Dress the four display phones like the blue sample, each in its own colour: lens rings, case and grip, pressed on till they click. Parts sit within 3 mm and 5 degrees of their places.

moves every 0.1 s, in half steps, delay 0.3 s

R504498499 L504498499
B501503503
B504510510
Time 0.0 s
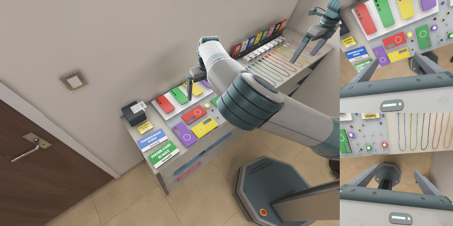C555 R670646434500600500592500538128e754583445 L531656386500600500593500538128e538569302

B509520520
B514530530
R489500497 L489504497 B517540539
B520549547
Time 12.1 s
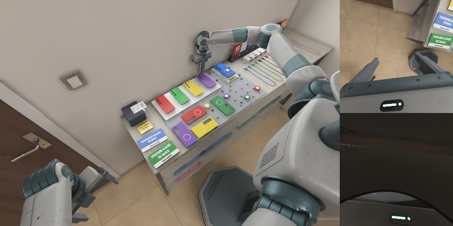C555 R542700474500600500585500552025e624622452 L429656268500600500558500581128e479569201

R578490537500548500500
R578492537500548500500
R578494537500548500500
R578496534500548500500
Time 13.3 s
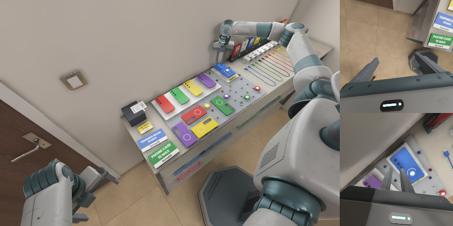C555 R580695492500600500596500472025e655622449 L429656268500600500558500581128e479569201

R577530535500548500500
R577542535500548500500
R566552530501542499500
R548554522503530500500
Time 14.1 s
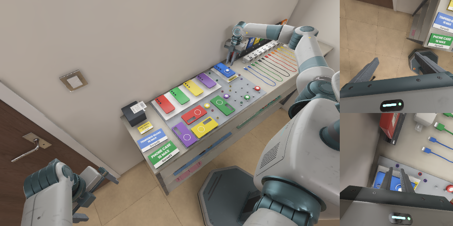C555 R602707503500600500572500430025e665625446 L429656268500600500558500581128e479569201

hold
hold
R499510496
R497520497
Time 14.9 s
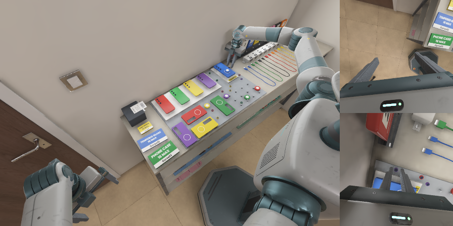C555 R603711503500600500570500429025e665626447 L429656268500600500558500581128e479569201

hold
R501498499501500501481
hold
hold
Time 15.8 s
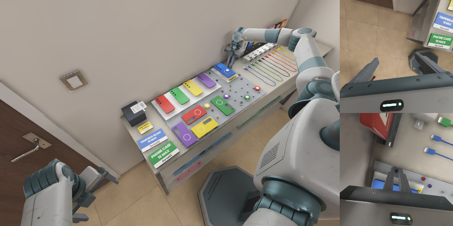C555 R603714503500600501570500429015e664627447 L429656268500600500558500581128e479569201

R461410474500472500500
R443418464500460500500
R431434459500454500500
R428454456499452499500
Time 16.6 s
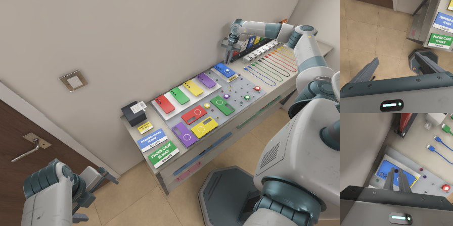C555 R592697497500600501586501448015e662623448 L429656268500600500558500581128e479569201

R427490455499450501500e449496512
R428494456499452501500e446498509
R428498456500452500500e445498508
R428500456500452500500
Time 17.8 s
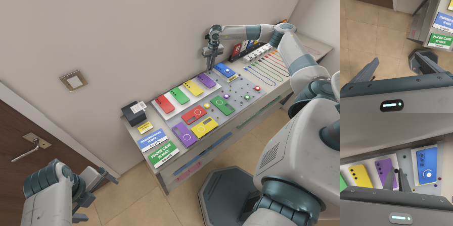C555 R555695476500600500595500531015e636622452 L429656268500600500558500581128e479569201

R460534475500472500500
R480524486
hold
R500502497
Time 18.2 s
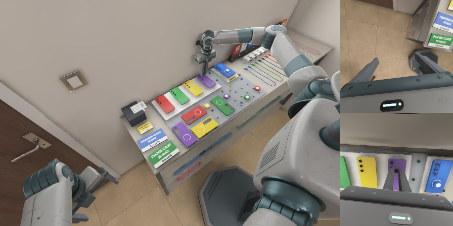C555 R544700470500600500585500553015e627625452 L429656268500600500558500581128e479569201

hold
hold
hold
R500506500
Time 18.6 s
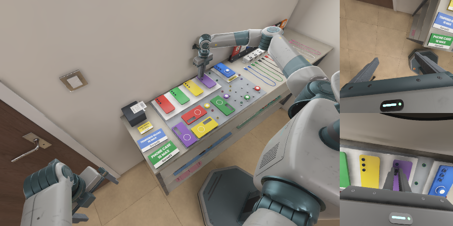C555 R543703468500600500583500556015e626625452 L429656268500600500558500581128e479569201

R500512500
R500518500500498500500
R500520500
R501524499
R501526499e493508499
R501528499e493508499
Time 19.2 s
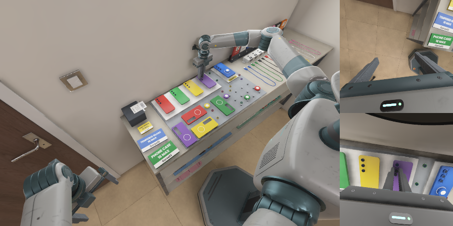C555 R542705468500600500582500557015e626626452 L429656268500600500558500581128e479569201

Re493508499
R501514499
R501498499
R501494499
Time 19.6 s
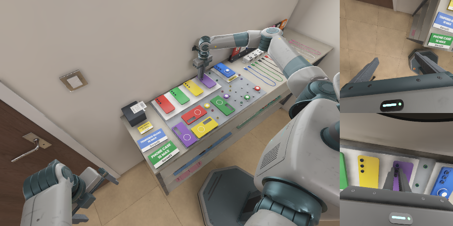C555 R542705469499600501582500557015e625626452 L429656267500600500558500581128e479569201

hold
hold
R501494499
hold
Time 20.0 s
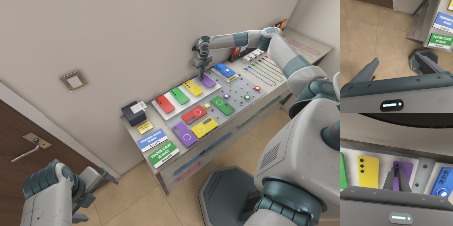C555 R542705469501600500582499557015e625626452 L429656268500600500558500581128e479569201

hold
R501494499499500501511
R501496499
R501498499
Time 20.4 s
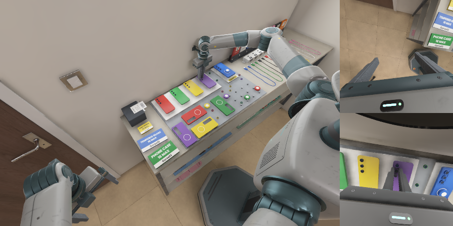C555 R542705469500600501582499557015e625626452 L429656268500600500558500581128e479569201

hold
R507490498
R514470500
R542458499
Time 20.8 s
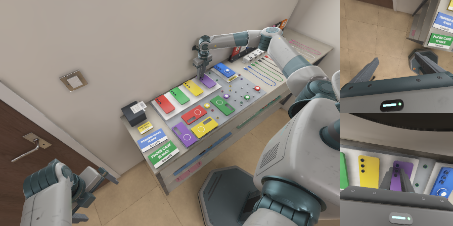C555 R542705468500600500582500557026e626626452 L429656267500600500558500581128e479569201

R583460500
R622472503
R644484503
R653494503
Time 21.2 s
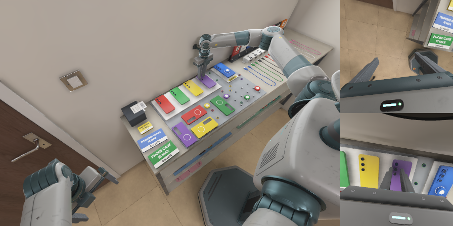C555 R545701469500600500582500557026e631624452 L429656268500600500558500581128e479569201

R653502503
R653506503
R653510503
R653512500
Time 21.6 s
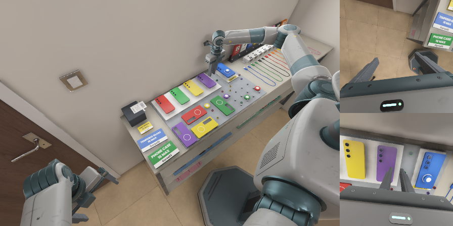C555 R567699469499600500582500557026e654624450 L429656268500600500558500581128e479569201

R653518500
R651524501
R647530503
R629536502
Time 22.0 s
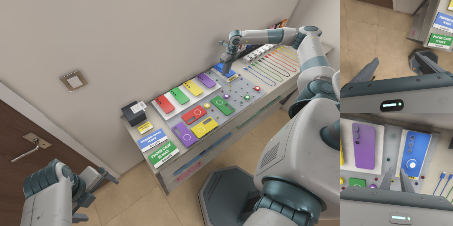C555 R588700470499600500582500557026e670623445 L429656268500600500558500581128e479569201

R596538501
R559534499
hold
hold
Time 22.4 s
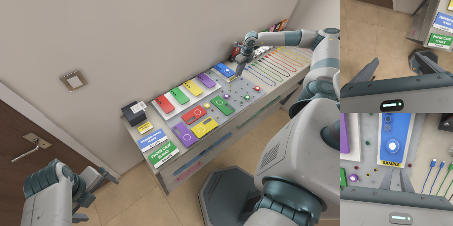C555 R612705471499600500582501557026e688622435 L429656268500600500558500581128e479569201

hold
hold
hold
R503510497
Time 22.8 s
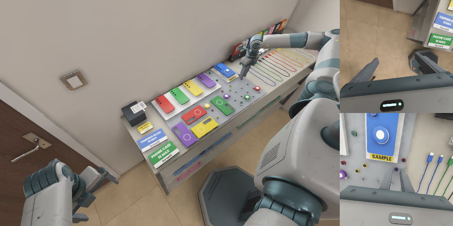C555 R619709471500600500582500557026e693622432 L429656268500600500558500581128e479569201

R503522497
R501526496
R500522497
R501514499
hold
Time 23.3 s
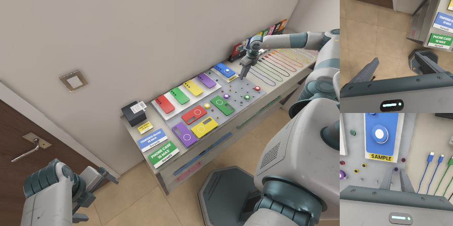C555 R619711470500600500582500557026e693622432 L429656268500600500558500581128e479569201

hold
R500498497500500500481
hold
hold
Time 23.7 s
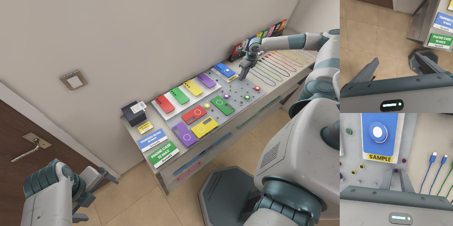C555 R619714470500600500582500557026e692622433 L429656268500600500558500581128e479569201

hold
R500494500
R499476499
R489454497
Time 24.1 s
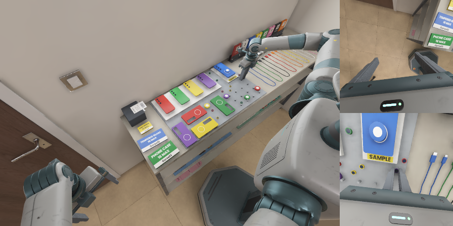C555 R619714470500600500582500557014e692622433 L429656268500600500558500581128e479569201

R455438495
R418432490
R381442488
R363454487
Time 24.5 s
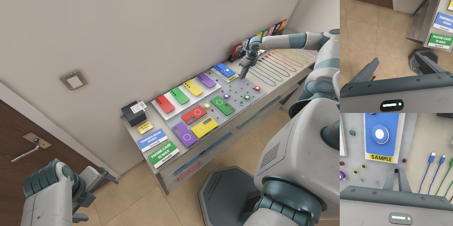C555 R618710470500600500582500557014e692622433 L429656268500600500558500581128e479569201

R357468487
R354476487
R353482486e372506552
R351488484501500501500
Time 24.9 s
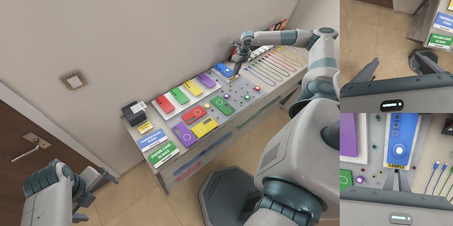C555 R597701469500600500582500557014e677624441 L429656268500600500558500581128e479569201

R353492486
R353498486
R353504486
R360512487
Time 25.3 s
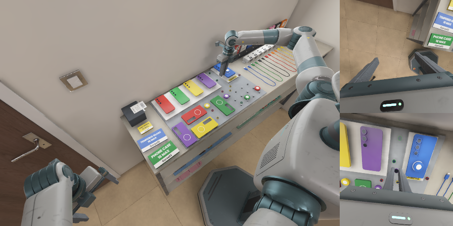C555 R576699467500600500582500557014e662625447 L429656268500600500558500581128e479569201

R385518489
R419522492
R456516494
hold
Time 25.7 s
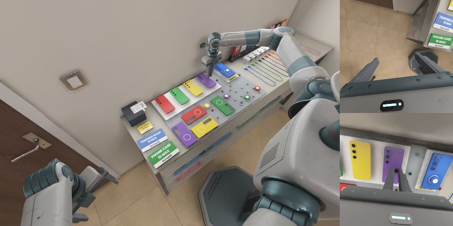C555 R551701465501600499582500557014e635627452 L429656268500600500558500581128e479569201

R496502499
hold
hold
hold
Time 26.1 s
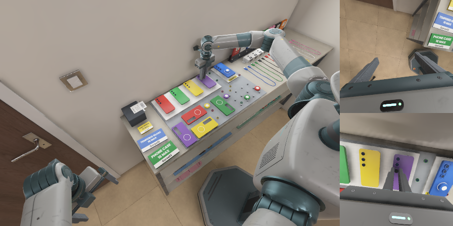C555 R545703464500600500582500557014e630628452 L429656268500600500558500581128e479569201

R501504499
R501510499
R501516499
R500518500
R500522500
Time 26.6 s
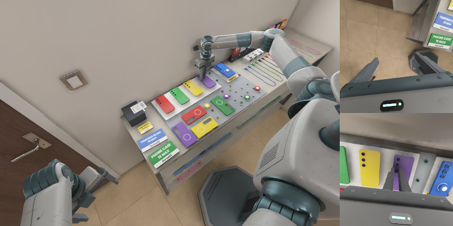C555 R545704464500600500582500557014e630628452 L429656268500600500558500581128e479569201

R500526500
R500528500
hold
R501512501
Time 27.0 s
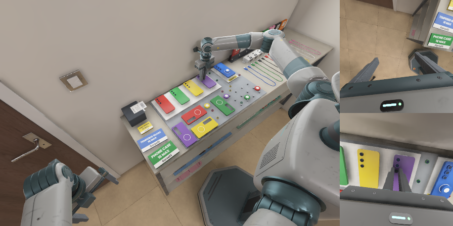C555 R545706464500600500582500557014e629629452 L429656267500600500558500581128e479569201

R501496501
R501492501
hold
hold
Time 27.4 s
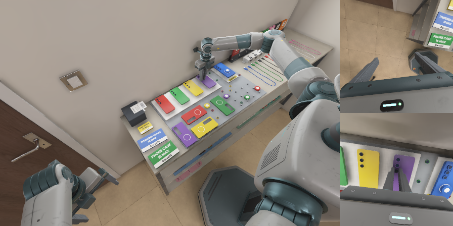C555 R545706464500600500582500557014e629630452 L429656267500600500558500581128e479569201

hold
hold
hold
R500494500501500501511
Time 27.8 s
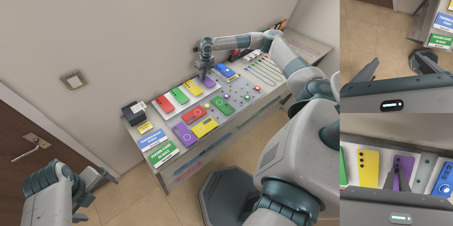C555 R545706464500600500582500557014e629629452 L429656268500600500558500581128e479569201

R500496500
R501500499
R501500499
R507490498
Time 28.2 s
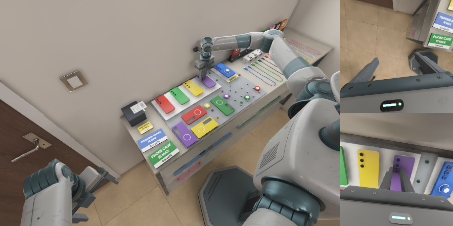C555 R545705464500600500582500557025e629629452 L429656268500600500558500581128e479569201

R514472497
R539466491
R579472482
R615486472
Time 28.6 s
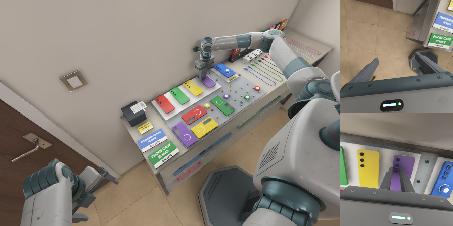C555 R545705464500600500582500557025e630629452 L429656268500600500558500581128e479569201

R637498468
R644508466
R644514466
R642520465
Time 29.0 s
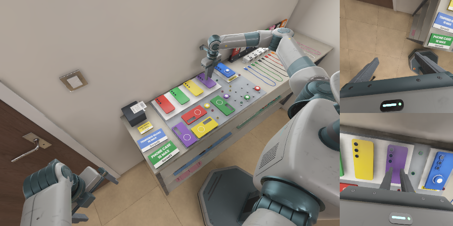C555 R557701462499600501582500557025e640627452 L429656268500600500558500581128e479569201

R638526466
R621530469
R592534477
R558528483
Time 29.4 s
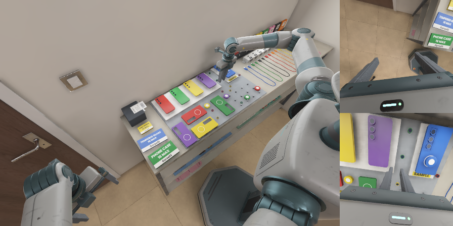C555 R583704456499600501582500557025e667627446 L429656268500600500558500581128e479569201

R528518491
hold
hold
hold
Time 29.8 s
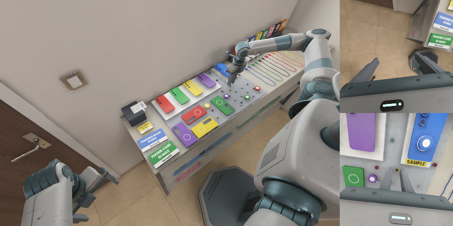C555 R594709453499600500582500557025e678626441 L429656268500600500558500581128e479569201

hold
R501510499
R501522499
R501528499
R501522499
R501514499
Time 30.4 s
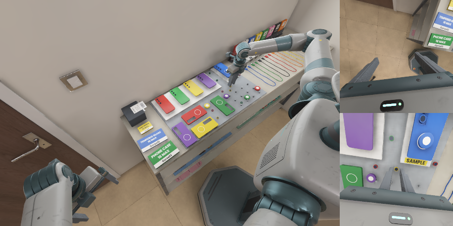C555 R595709453500600500582500557025e678626441 L429656268500600500558500581128e479569201

hold
hold
R501498499500500500481
R501498499
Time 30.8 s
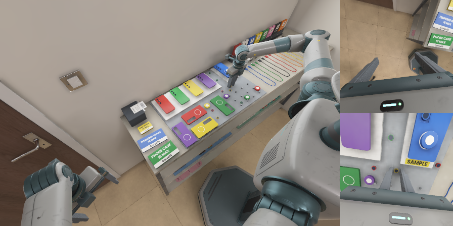C555 R595714453500600500582500557025e677627441 L429656268500600500558500581128e479569201

hold
hold
R501494499
R499480499
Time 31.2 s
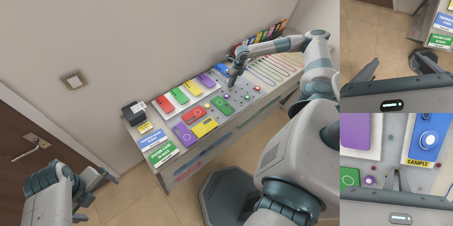C555 R595714453500600500582500557014e677627441 L429656268500600500558500581128e479569201

R490460499
R456448499
R419444500
R387452502
R371460504e374504545
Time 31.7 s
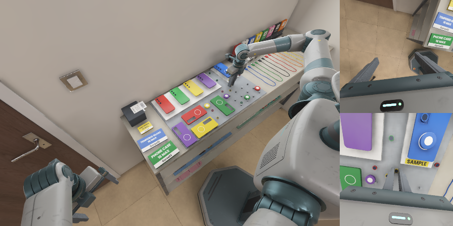C555 R594711453500600500582500557014e677626441 L429656268500600500558500581128e479569201

R364470503e368508539
R363476504e362504534
R363480504
R364486503
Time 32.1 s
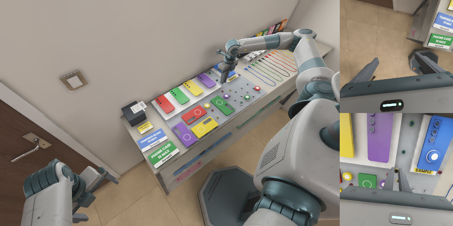C555 R574703454500600500582500557014e659628448 L429656268500600500558500581128e479569201

R361486503
R361490503
R361494503
R361496503
